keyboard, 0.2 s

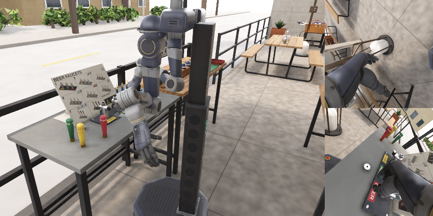R -164 598 1443, 0 100 1, -48 0 -87, 14, tips 15 26 124, 15 68 126, 6 43 74, -10 40 66, -22 39 59. L -12 544 777, 68 69 23, 21 -49 84, 96, tips 15 12 123, 21 -106 124, 4 -106 125, -13 -107 122, -28 -104 102. Base. Camera 682, 1 42 91, 100 -3 0

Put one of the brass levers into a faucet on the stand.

R> a4 s6 x1
